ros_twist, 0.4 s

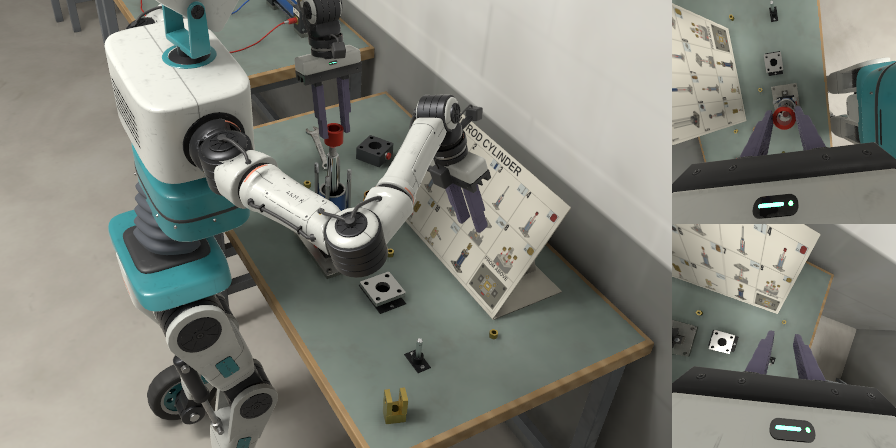R 466 -407 308, 31 -13 -94, 17 -97 19, 36. L 345 -64 346, 0 -21 -98, -100 0 0, 41. Base. Camera -292 -1310 1278, 35 68 -65, 89 -45 1

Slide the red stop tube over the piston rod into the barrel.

right_twist: {linear: {x: 0.000, y: 0.000, z: 0.000}, angular: {x: 0.00, y: 0.00, z: 0.00}}
right_gripper: {position: 0.036}
left_twist: {linear: {x: -0.004, y: 0.002, z: -0.026}, angular: {x: 0.00, y: 0.00, z: 0.00}}
left_gripper: {position: 0.030}
cmd_vel: {linear: {x: 0.000, y: 0.000}, angular: {z: 0.000}}
